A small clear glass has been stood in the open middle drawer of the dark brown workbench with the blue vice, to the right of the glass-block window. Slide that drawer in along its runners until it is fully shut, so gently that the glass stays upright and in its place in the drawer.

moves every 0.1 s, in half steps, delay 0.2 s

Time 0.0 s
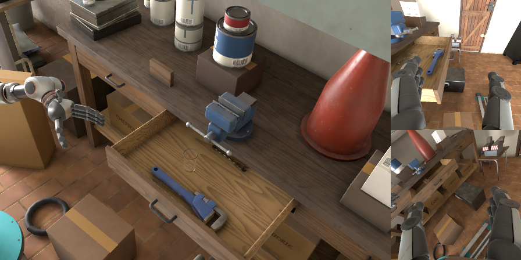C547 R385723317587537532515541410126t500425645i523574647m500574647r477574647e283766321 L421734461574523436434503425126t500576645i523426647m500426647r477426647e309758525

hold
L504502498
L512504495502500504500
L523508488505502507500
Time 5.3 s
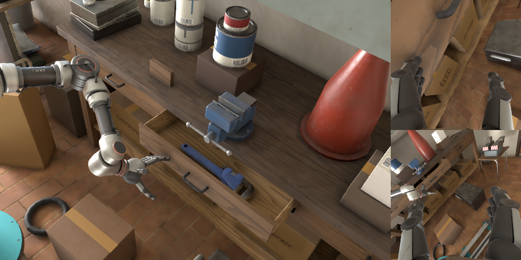C547 R384723316587537532515541410126t500425645i523574647m500574647r477574647e283766322 L485786457576560522480555419126t500576645i523427647m500427647r477427647e414716515

L561502566
L561502566499498497500
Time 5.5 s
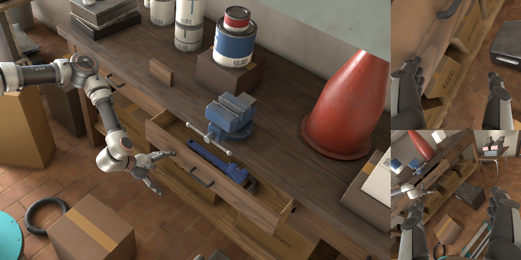C547 R384723316587537532515541410126t500425645i523574647m500574647r477574647e283766322 L491786463578559523482556419126t500576645i523426647m500426647r477426646e413714516

L559502562500498496500
L554502559500498496500
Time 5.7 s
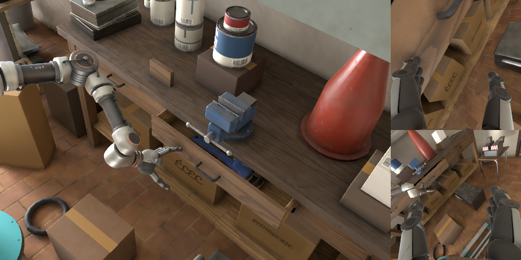C547 R384723316587537532515541410126t500425645i523574647m500574647r477574647e283766322 L497787469578558524483556419126t500576645i523426647m500425647r477425646e413713518

L547500551499498497500m500496498r500497499
L539500544
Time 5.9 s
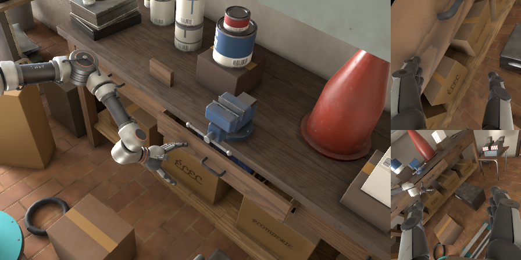C547 R384723316587537532515541410126t500425645i523574647m500574647r477574647e283766322 L502787474579556525485557419126t500576645i523425647m500425646r477425646e413712518

L531500534498500499500
L525500528r500498499
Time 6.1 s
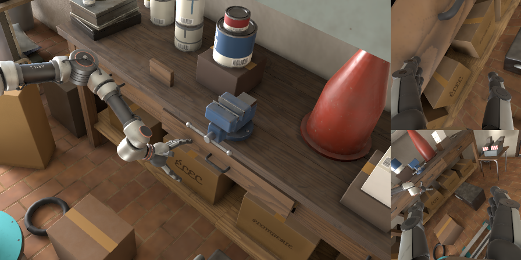C547 R384723316587537532515541410126t500425645i523574647m500574647r477574647e283766322 L506787479579555526486558419126t500576645i523425647m500425646r477424646e413712518

L519500523500500500500i500496498r500498500
L515500518m500497499r500499500
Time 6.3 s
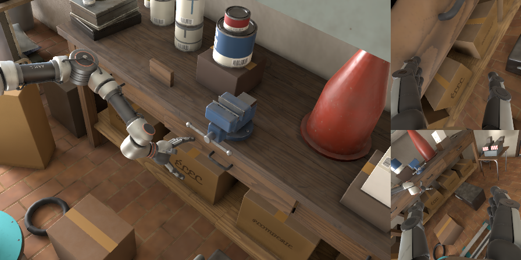C547 R384723316587537532515541410126t500425645i523574647m500574647r477574647e283766322 L509787481580555526487558419126t500576645i523425647m500425646r477425646e413712518

L513500517
L513500517
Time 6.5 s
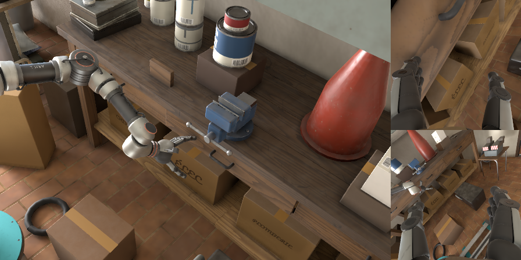C547 R384723316587537532515541410126t500425645i523574647m500574647r477574647e283766322 L510787482580554527488558420126t500576645i523425646m500425646r477425646e413712518

L513502517m500497499
L513502517m500497499
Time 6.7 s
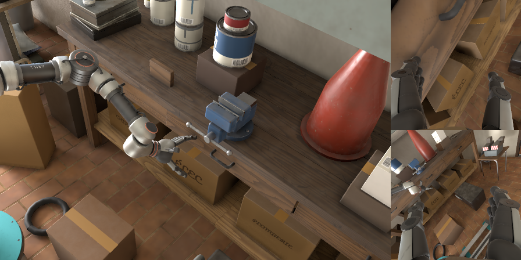C547 R384723316587537532515541410126t500425645i523574647m500574647r477574647e283766322 L510787483580554527488558420126t500576645i523425646m500425646r477426647e413712518

L513502517
L513500517m500498499
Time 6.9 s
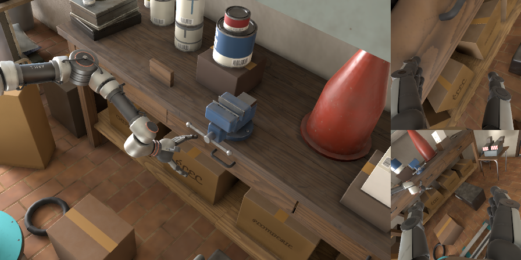C547 R384723316587537532515541410126t500425645i523574647m500574647r477574647e283766322 L511787484580554527488558420126t500576645i523425646m500425646r477425647e413712518

Li500497499r500499499
hold
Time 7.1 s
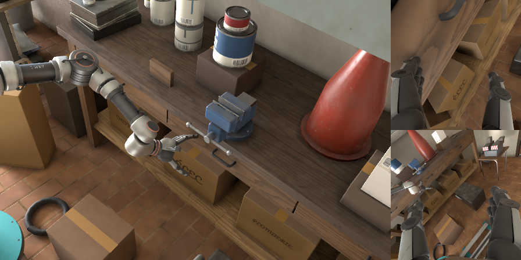C547 R384723316587537532515541410126t500425645i523574647m500574647r477574647e283766322 L512787485580554527488558420126t500576645i523425646m500425647r477426647e413712518

Lm500497498
Li500496498
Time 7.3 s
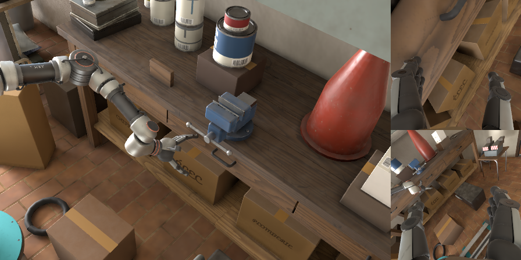C547 R384723316587537532515541410126t500425645i523574647m500574647r477574647e283766322 L512787485580554528488558420126t500576645i523426647m500427647r477427647e413712518

hold
L506504506r500497499
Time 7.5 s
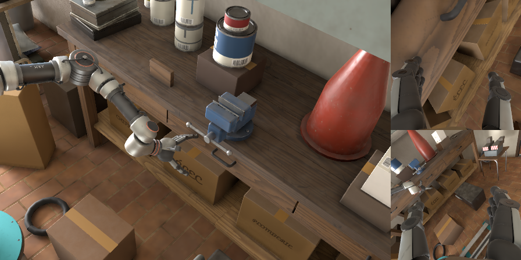C547 R384723316587537532515541410126t500425645i523574647m500574647r477574647e283766322 L512787485580553527489559420126t500576645i523427647m500427646r477427647e413712518

L498504499i500495498m500496499
L484502484497504505500
L468500467499504506500
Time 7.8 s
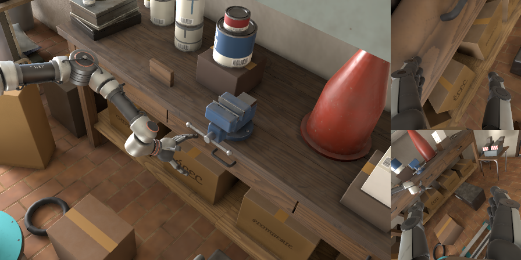C547 R384723316587537532515541410126t500425645i523574647m500574647r477574647e283766322 L512787485580553528489559420126t500576645i523426646m500426646r477427647e413712518

L454498448501502505500i500502501m500502501r500501500
L446500438501502505500m500503501
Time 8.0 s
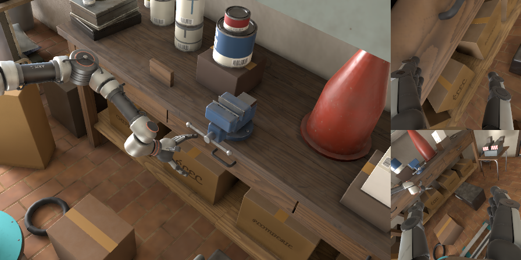C547 R385723317587537532515541410126t500425645i523574647m500574647r477574647e283766322 L510787484580554527487558420126t500576645i523423645m500423645r477425646e412712519

L443502435500502507500i500503501m500503501
L444500437500502507500i500502501m500502501
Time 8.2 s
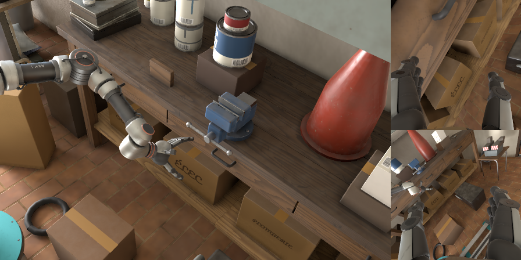C547 R384722317587537532516541410126t500425645i523574647m500574647r477574647e283766322 L505787478579556526485558420126t500576645i523423645m500423645r477424646e413712519

L451498446501502505500
L461500456
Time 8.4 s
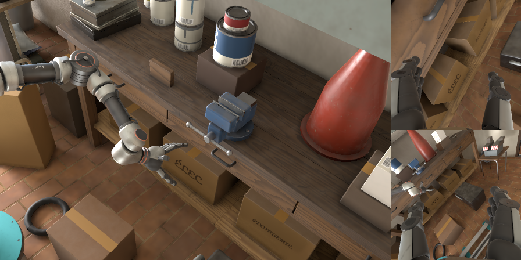C547 R385723317587537532515541410126t500425645i523574647m500574647r477574647e283766322 L499787471578558526483558420126t500576645i523424646m500425646r477426646e413713518

L473500470501500503500
L485500482
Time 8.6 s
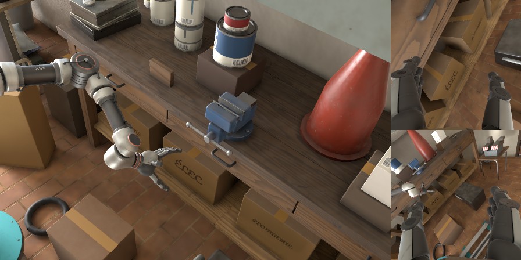C547 R385723317587537532515541410126t500425645i523574647m500574647r477574647e283766322 L494787465577559525481558421126t500576645i523425646m500425646r477426646e413714516

L493500492
hold
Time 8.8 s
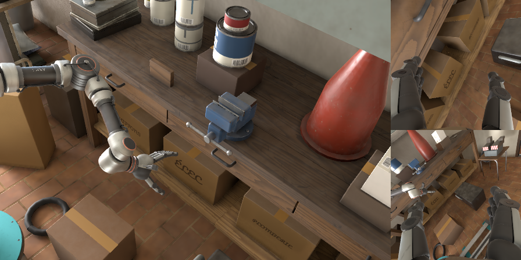C547 R385723317587537532515541410126t500425645i523574647m500574647r477574647e283766322 L490787462576560525481558421126t500576645i523425646m500426647r477426646e414716515

hold
hold
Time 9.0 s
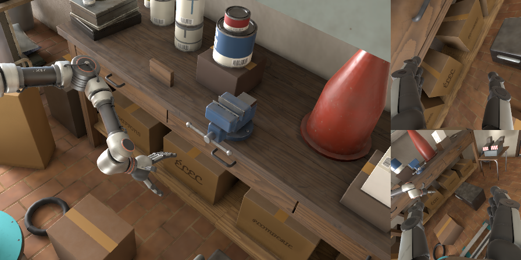C547 R385723317587537532515541410126t500425645i523574647m500574647r477574647e283766322 L490787460576560525481558421126t500576645i523426646m500426647r477426646e414716515

hold
hold
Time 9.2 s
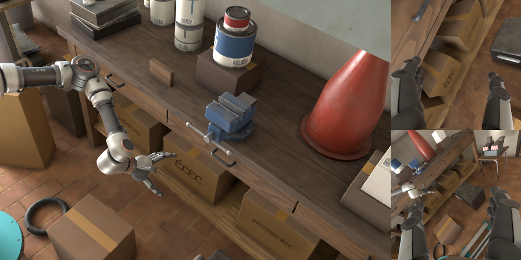C547 R384723317587537532515541410126t500425645i523574647m500574647r477574647e283766322 L489787460576560525481558421126t500576645i523426646m500426647r477426646e414716515

hold
hold
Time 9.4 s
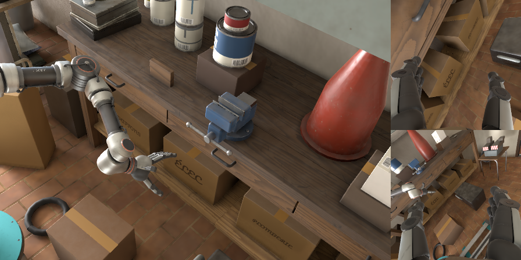C547 R385723317587537532515541410126t500425645i523574647m500574647r477574647e283766322 L490787460576560525481558421126t500576645i523426646m500426647r477426646e414716515

hold
hold
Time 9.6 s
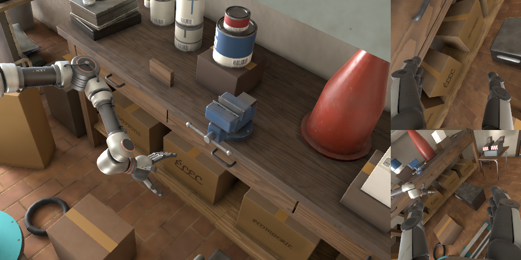C547 R384723317587537532515541410126t500425645i523574647m500574647r477574647e283766322 L490787460576560525481558421126t500576645i523426646m500426647r477426646e414716515

hold
hold
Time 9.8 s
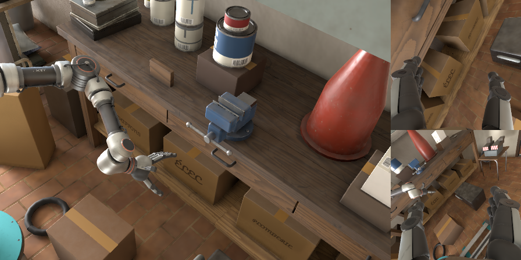C547 R385723317587537532515541410126t500425645i523574647m500574647r477574647e283766322 L490787460576560525481558421126t500576645i523426646m500426647r477426646e414716515

done
